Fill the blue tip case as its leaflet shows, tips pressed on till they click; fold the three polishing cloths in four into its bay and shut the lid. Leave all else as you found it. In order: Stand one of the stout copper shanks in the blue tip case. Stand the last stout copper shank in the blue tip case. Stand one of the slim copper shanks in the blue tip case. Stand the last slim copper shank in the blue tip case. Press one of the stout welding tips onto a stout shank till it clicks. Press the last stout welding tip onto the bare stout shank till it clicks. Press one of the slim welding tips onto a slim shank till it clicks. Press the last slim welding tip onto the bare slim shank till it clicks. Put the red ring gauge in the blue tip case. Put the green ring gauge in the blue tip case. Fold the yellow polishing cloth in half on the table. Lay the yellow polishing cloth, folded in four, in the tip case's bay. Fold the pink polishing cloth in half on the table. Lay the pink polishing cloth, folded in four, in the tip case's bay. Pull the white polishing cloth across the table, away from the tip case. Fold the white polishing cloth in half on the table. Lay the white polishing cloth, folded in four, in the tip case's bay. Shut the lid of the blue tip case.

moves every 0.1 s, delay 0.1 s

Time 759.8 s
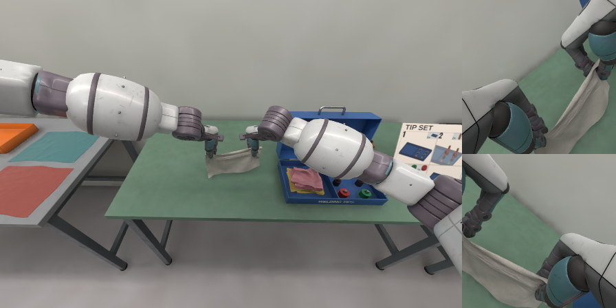C543 R522631389500600500483500598000t514551652i527564655m505567656e624589301 L478629384500600500482500402000t519453654i530439654m505439655e380522313 E500544

R500509491500499500500 L500506484499499500500
R500507488 L500505484
R500507485500499500500 L500507484
R499505485 L500506485500499500500
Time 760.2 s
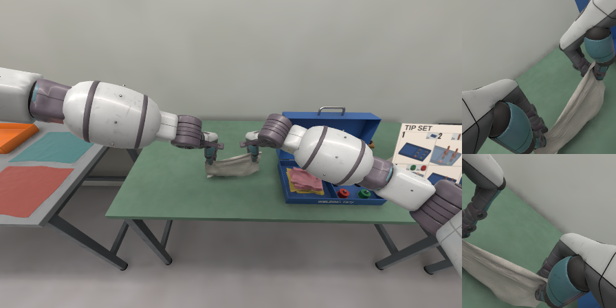C543 R522635386500600500481500598000t514551652i527564655m505567656e626591298 L478632378501600500483500402000t519453654i530439654m505439655e378524313 E500544

R499504485500499500500 L499506485
R500505485 L500507484e498503499
R500505485499499500500 L500507485
R500506485499499500500 L500508485500499500500
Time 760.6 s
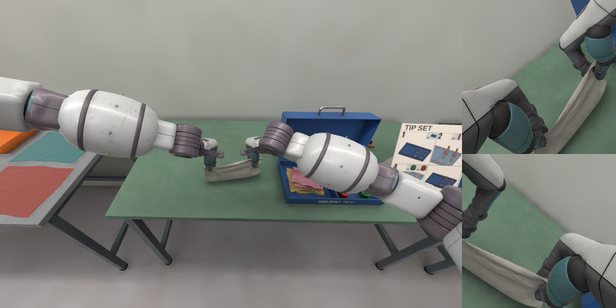C543 R522637379500600501480499598000t514551652i527564655m505567656e628592295 L478634371501600500484500401000t519453654i530439654m505439655e376526312 E500544

R500505485500499500500 L500508486
R499506485500499500500 L500509486
R500507486 L500509486e499505500
R500508486499499500500 L500509486
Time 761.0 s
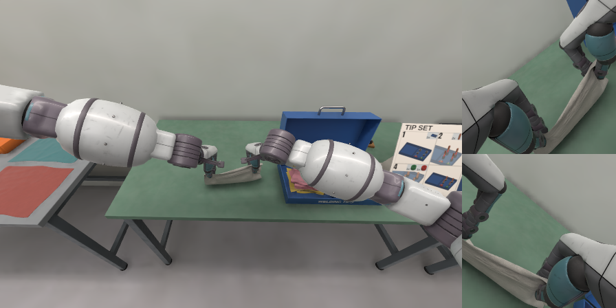C543 R522639373500600500479500598000t514551652i527564655m505567656e630593292 L478637365501600500485500401000t519453654i530439654m505439655e375529311 E500544

R500508486 L500509486
R500506486 L500509486500499501500
R500508486 L500509486
R500509486500499500500 L500509486e500506500
